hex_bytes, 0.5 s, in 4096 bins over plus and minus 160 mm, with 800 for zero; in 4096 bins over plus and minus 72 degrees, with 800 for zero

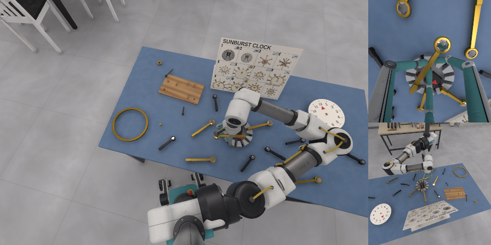R 223 861 254, 10 100 -1, 2 0 100, 17, tips 0 -10 197, 15 9 200, -16 8 200. Base. Camera 1755, 0 93 36, 100 1 0

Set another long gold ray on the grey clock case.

A578339667E47FD6CAFC5800800800800800800800800800800800800
